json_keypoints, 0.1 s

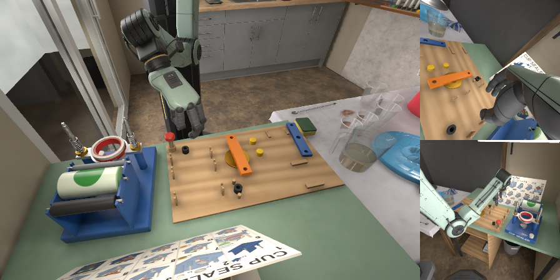R 463 -305 969, 0 -1 -100, 100 7 0, 46, tips 19 24 149, 31 89 150, 8 89 150, -14 48 79. Camera 851 -519 1328, -57 44 -69, 62 79 -1
{"arm": {"points": [463.5, -303.9, 1089.4, 430.5, -307.0, 969.4, 496.5, -302.6, 969.4], "thumb": [19.3, 23.7, 148.7], "index": [30.7, 88.8, 149.7], "middle": [8.1, 89.0, 149.8], "ring": [-13.5, 48.2, 79.2]}}

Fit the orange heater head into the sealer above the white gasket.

{"arm": {"points": [473.5, -285.3, 1074.3, 441.9, -292.3, 954.1, 506.5, -278.1, 954.4], "thumb": [19.4, 23.4, 148.7], "index": [30.7, 88.9, 149.7], "middle": [8.0, 88.2, 149.8], "ring": [-13.5, 48.1, 78.5]}}
